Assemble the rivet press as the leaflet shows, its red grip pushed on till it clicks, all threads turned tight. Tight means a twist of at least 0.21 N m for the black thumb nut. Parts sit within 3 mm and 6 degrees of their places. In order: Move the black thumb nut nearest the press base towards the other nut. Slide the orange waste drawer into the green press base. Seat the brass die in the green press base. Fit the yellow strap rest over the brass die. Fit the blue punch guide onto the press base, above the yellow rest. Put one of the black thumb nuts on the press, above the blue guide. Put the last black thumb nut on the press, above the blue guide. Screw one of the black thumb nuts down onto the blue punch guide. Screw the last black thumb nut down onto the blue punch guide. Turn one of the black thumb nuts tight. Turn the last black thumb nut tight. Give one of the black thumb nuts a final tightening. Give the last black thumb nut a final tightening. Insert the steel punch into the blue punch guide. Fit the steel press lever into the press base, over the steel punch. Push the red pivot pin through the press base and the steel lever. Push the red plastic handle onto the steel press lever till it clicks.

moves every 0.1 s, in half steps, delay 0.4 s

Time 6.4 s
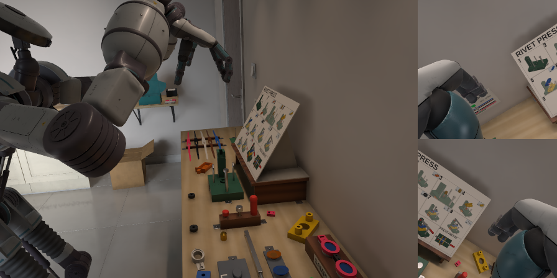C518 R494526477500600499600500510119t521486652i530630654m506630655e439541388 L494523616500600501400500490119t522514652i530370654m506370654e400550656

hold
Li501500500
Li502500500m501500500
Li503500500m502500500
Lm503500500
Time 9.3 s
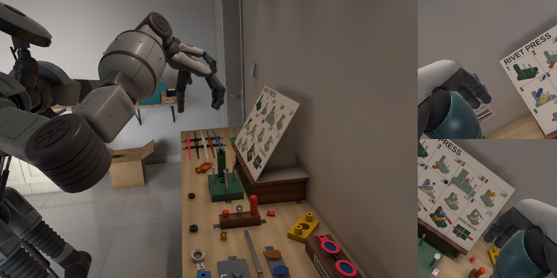C518 R488553486500600499599500517086t522503654i533607655m509611654e433548381 L490542595526596506405527485085t522497654i533393655m509389654e389561662

R480606533502492501500t500511500m500495500e489550501 L481590436502512476500t500489500i500505500m500505500e457558501
R479606534502492501500t500511500e487548502 L480596449501522480500t500489500i500504500m500505500e432546515
R479604534500492500500t500506500i500496500m500495500e487564510 L477602465502536486500t500489500m500504500e402526535
R477606536500492500500t500499500i500499500m501500500 L477604483501548493500t500496500i500503500e381496551
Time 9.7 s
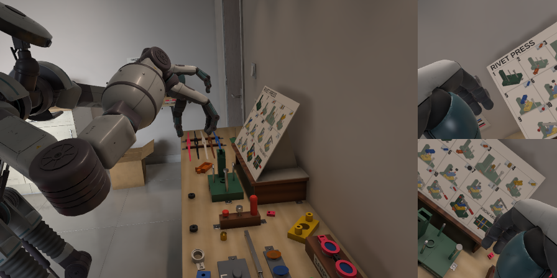C518 R484576493500600499597500522068t522510653i533598655m509598655e431560382 L486559579545589510413546485065t522490653i533405655m509403654e386574660

R479604534500492500500t499500500m501500500 L480596504498556499500t499501500i500501500m501500500e374476553
R481598531501492498500t500502500m500501500 L484582518499558504500t499499500m500501500e388454549
R484588528501494498500i500501500 L491564526499554507500t500499500
R485578524500494500500 L494548529499548507500t501484498i500507499m500507498
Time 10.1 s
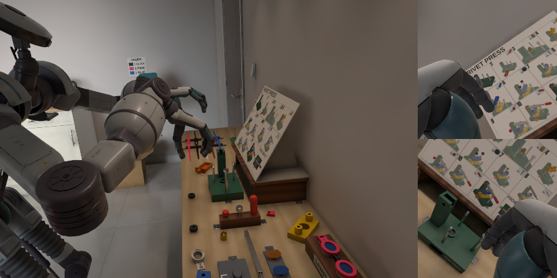C518 R479598500499600499596501528055t522519653i533594655m509594655e429572384 L482579570556583499417556506048t522478653i533409655m509409654e368580666

R487568521 L498538530498542509500t500497500i500499500m501500500
R489558517500496500500 L499530528498536509500t500499500m500499500
R491544513 L502520525498528506500e498446512
R495526509 L501510517e500468506
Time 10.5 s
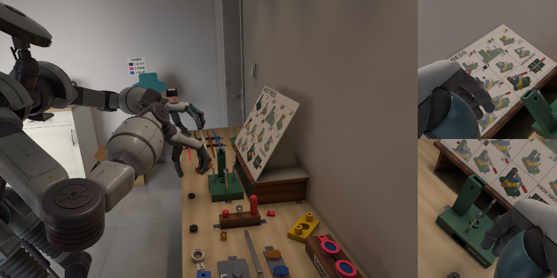C518 R475618507500600499594501533054t522520653i533595655m509595655e427582386 L479595574547586478425552541038t522472653i533413654m509412653e351569674

L503500508499504502500e503484503
Le502496501
R500498497
hold
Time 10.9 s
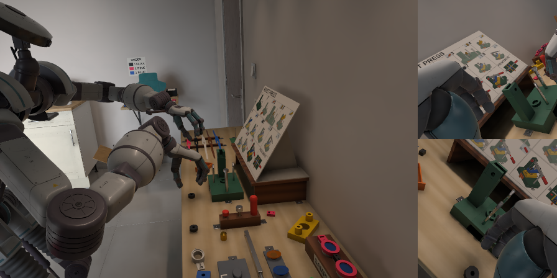C518 R474626510500600499594501535054t522520653i533595655m509595655e425587388 L478599577540587471430550552044t521474653i533409655m509410654e350559677

hold
hold
R504528501503498500500t500503500i500496500m500496500
R506556500t500505500i500495500m500495500
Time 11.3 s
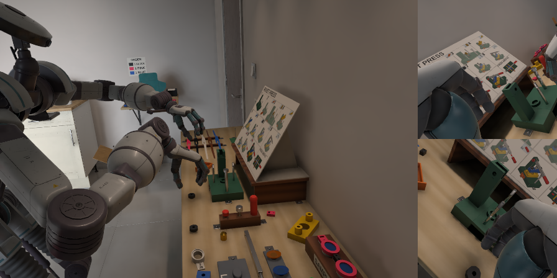C518 R474626510500600499594500535054t522520653i533595655m509595655e425587388 L479599577539587470430549552044t521474653i533409655m509410654e350558677

R504566498i500495500m500495500e483524496
R503552500t500504500i500496500m500496500e488516498 L500500500
R500532500i500498500m500498500
Rt501512498i500494499m500494498
Rt500502500i500499500m500499500
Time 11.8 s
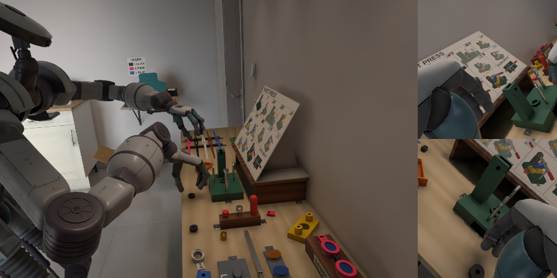C518 R474633510500600501594500535047t522524653i533591655m509592655e422591387 L479599577539587470430549552044t521474653i533409655m509410654e350558677

Rt500505500i500498500m500498500
Rt500507499i500496500m500496500
Rt500510498i500494499m500494499
R501500498t501510498i500494499m500494499
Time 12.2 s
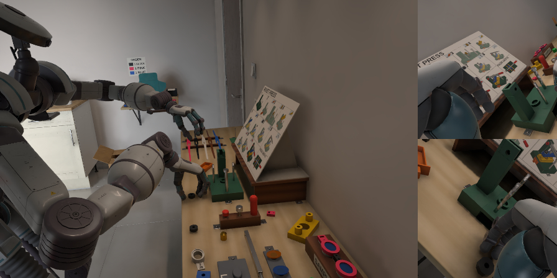C518 R475638510500600501594500535036t522530653i533586654m509587654e421592387 L478599577539587470430549552044t521474653i533409655m509410654e350558677

R500476494t500507499i499494499m500495499
R499454486
R499466465t500505499m500497499
R497502445t501506499i500496500m500497500
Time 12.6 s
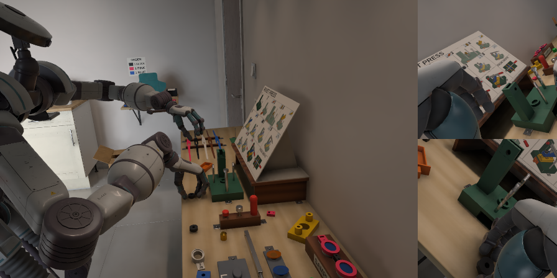C518 R475639510500600501594500535024t522537652i533582654m509582653e421592387 L478599577539587470430549552044t521474653i533409655m509410654e350558677

R498530456e470492461
R501536480t501506499i500495499m500496500e483502483
R501526498t501507499i500494499m500495499
R499512502t500508498
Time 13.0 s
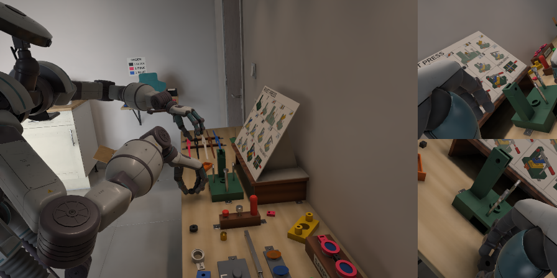C518 R474633505500600501594500535020t522539652i533580654m509579653e418589381 L479599577539587470430549552044t521474653i533409655m509410654e350558677

R499502502t501509498
Rt501510498i499494499
Rt501507498i499496499
Rt500502500i500498500m500499500
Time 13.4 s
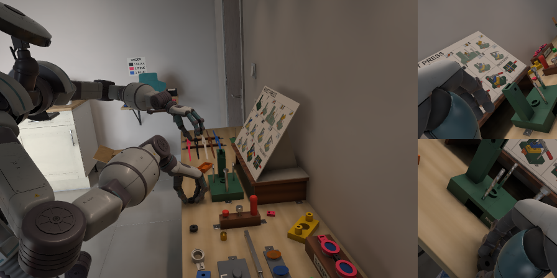C518 R474638501500600501594500535019t522538652i534579654m509578654e416589379 L479599577539587470430549552044t521474653i533409655m509410654e350558677

Rt500499500i500500499m500501500
Rt500499500i500501500
Rt500499500m500501500
Rt500499500i500501500m500501500
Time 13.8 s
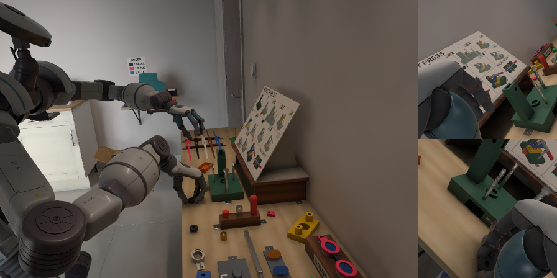C518 R474638501500600501594500535020t522538653i534579655m509578654e416589379 L478599577539587470430549552044t521474653i533409655m509410654e350558677

Rt500497500i500503500m500503500
Rt500497500i500504500
Rt500496500i500504500
hold
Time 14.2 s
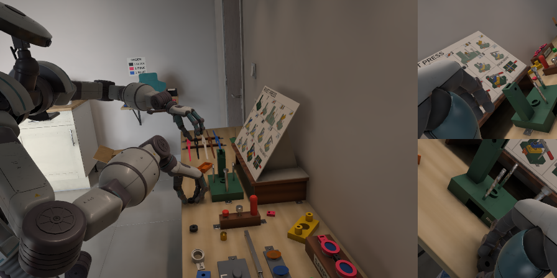C518 R474638501500600501594500535022t521537653i534579655m509580654e416589379 L478599577539587470430549552044t521474653i533409655m509410654e350558677

hold
Ri500502500
hold
Rt501499500
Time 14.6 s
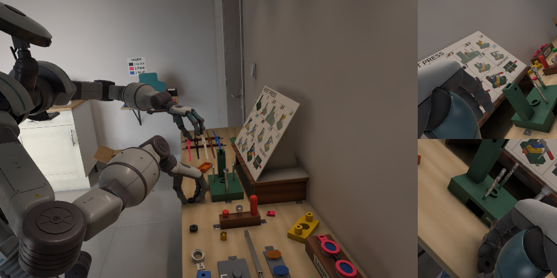C518 R474639501500600501594500535028t521534652i534583654m509582654e416589379 L478599577539587470430549552044t521474653i533409655m509410654e350558677

hold
R500498500t501496501i500504501m500503500 L501504498502500501500t500502500i500498500m500498500
R500476500t500492501i500506501m500507500 L507520495507498511500t500506500i500495500m500494500
R503448497501498498500m500506500 L515538492513494522500t500509500i500492500m500491500
R507426482505492494500t499497500i500501500m500503500 L522556487519488530500t500511500i500490500m500489500
R516420463509486487500e476448445 L527568484524486536500
R524424441515478479500t500501500 L527570481526486538500
R531432424519472474500 L524566481524486536500
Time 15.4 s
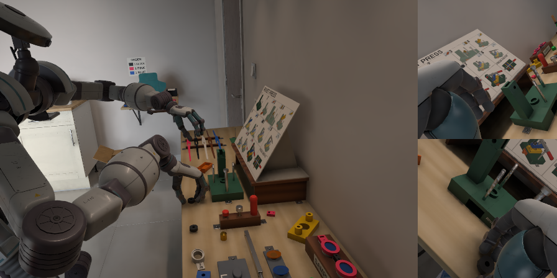C518 R474635501500600501593500536038t522529653i534588655m509587654e417587379 L479602577535590473427544553051t521478653i533406655m509406654e354561676

R533436415522468471500 L520554486521488528500
R533438415522468468500 L515540489516492521500
R532442419520468470500 L508522497511496512500
R531444424521470473500 L503508500505498504500
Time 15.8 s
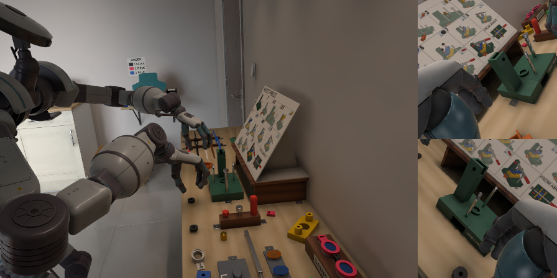C518 R479618490513599511586483548041t521527653i534589655m509588654e407576364 L484619574510599493414512549069t521487653i533397655m509397654e372570668

R528454437519476477500
R523464451514482483500
R513482472508490491500
hold
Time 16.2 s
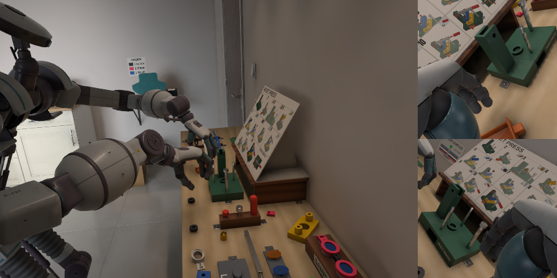C518 R485607476527593526569462561041t521528653i534589655m509588654e388561348 L486624573500600501411499546069t521487653i533397655m509397654e380572664

hold
R502500501
L500502500t500497500i500502500m500501500
L502518501500502500500t500493500i500505500m500505500
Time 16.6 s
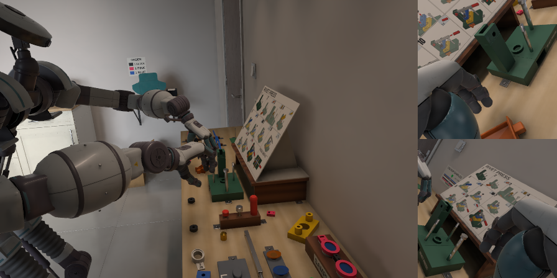C518 R489600468533587537558450565040t521528653i534589655m509588654e383555345 L485624573500600501411499546069t521487653i533397655m509397654e380572664

L504536501500504500500t500494500
L504550501500504500500i500505500m500505500
L504552501500504500500t500498500i500502500m500501500e498512496
L502546501t501489499i500506499m500505499e500510497
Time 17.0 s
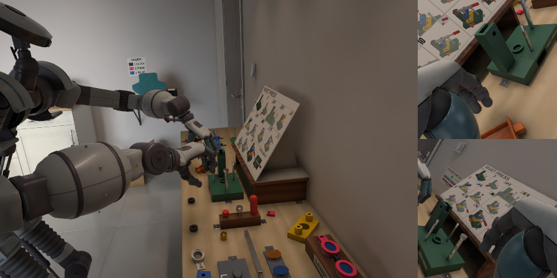C518 R489600468533587537558450565040t521528653i534589655m509588654e383555345 L486625573500600501411499546065t521485653i533399655m509398654e380573663

Re501492498 L500532500t500501500i500501500m500500501
L498522499t500493500i500504500m500504500
Lt499505501i500498501m500499501
Lt500503500i500498500
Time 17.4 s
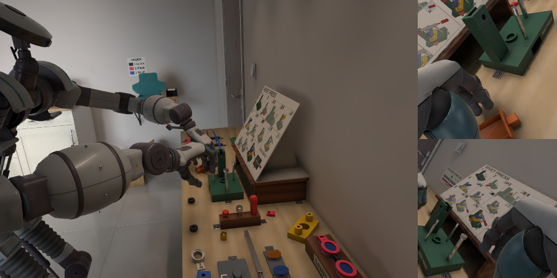C518 R489601468533587537558450565040t521528653i534589655m509588654e383555345 L486636574499600501413499549051t522476653i533406654m509404654e380576662

hold
Lt500497500i500503500m500502500
Lt500495500i500505500m500505500
Lt500495500m500505500
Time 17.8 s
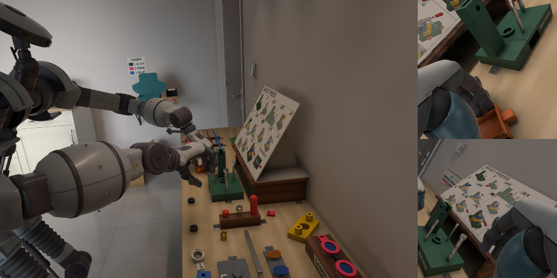C518 R489600468533587537558450565040t521528653i534589655m509588654e383554345 L486638573500600501413499549054t521479653i533405655m509404655e379577662

Lt500496500i500505500m500505500
Lt500496500i500505500m500505500
Lt500496500i500505500m500505500
Lt500496500i500505500m500505500
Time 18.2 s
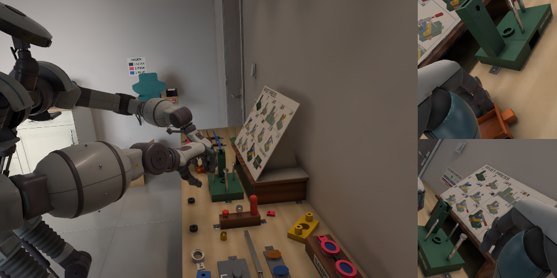C518 R489600468533587537558450565040t521528653i534589655m509588654e383554345 L486638573500600501413499549047t522476653i533408655m509408655e379577662

Lt500500499i500501500m500501500
Lt500492498i500503499m500503498
Lt501484496i499507498m500507497
L500496500t502478495i499510497m500510496
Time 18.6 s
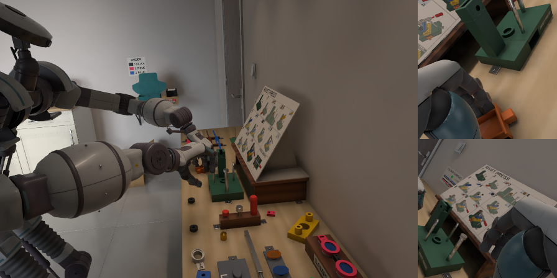C518 R489600468533587537558450565040t521528653i534589655m509588654e383554345 L486638573500600501413499549039t522473654i534413655m509413655e379577662

L499474502i499510498
L493450499500504500500
L469438490497520503500
L443442478496536505500
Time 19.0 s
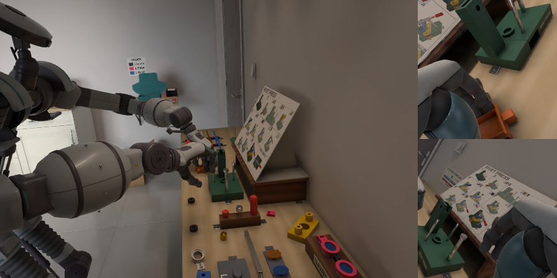C518 R489600468533587537558450565040t521528653i534589655m509588654e383554345 L486638573500600501413499549037t521471652i533414654m509414654e379577662

L436452461495548506500
L446466440494556508500
L472484421492558509500
L497502405494556510500e581522451
